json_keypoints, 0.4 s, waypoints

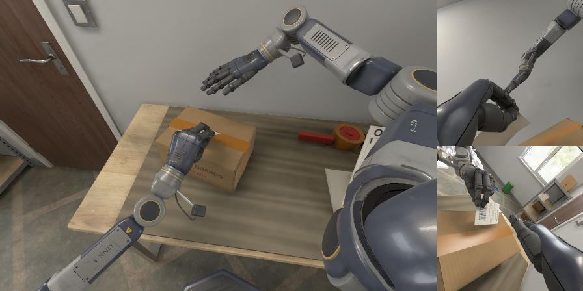R 570 -257 255, 8 15 -99, 12 98 16, 28, tips 56 104 74, 26 141 100, 4 153 102, -18 145 97, -39 123 85. L 460 -128 228, 61 -71 -36, -25 26 -93, 0, tips 15 -45 123, 24 -53 125, 6 -54 125, -11 -43 56, -22 -41 51. Base. Head -20 50. Camera 106 -28 625, 60 -22 -77, -34 -94 0
{"right": {"points": [560.1, -274.4, 373.1, 567.1, -280.4, 251.0, 573.0, -233.2, 258.6], "thumb": [56.0, 103.8, 74.4], "index": [26.1, 140.9, 100.3], "middle": [3.9, 153.0, 102.1], "ring": [-18.0, 145.1, 97.4], "little": [-39.4, 122.9, 85.0]}, "left": {"points": [387.0, -42.9, 271.0, 457.4, -125.4, 218.8, 462.4, -130.6, 237.5], "thumb": [15.0, -44.9, 123.3], "index": [23.8, -53.4, 125.0], "middle": [5.9, -53.7, 124.6], "ring": [-10.6, -43.2, 56.1], "little": [-21.7, -41.4, 50.9]}, "base": [0.0, 0.0, 0.000], "head": [-0.350, 0.872]}

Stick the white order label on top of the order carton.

{"right": {"points": [583.2, -225.1, 353.9, 587.8, -257.3, 235.8, 580.8, -209.5, 232.5], "index": [26.6, 143.7, 96.2], "middle": [3.9, 152.8, 102.2], "ring": [-18.0, 145.3, 97.5], "little": [-39.3, 122.8, 85.1]}, "left": {"points": [387.2, -42.2, 271.6, 457.7, -124.6, 219.2, 462.7, -130.0, 238.3], "thumb": [18.1, -82.0, 100.3], "index": [17.6, -29.9, 112.1], "middle": [4.4, -32.7, 110.6], "ring": [-10.8, -43.5, 55.8], "little": [-21.3, -41.4, 50.9]}, "base": [-0.1, 0.2, 0.001], "head": [-0.352, 0.872]}
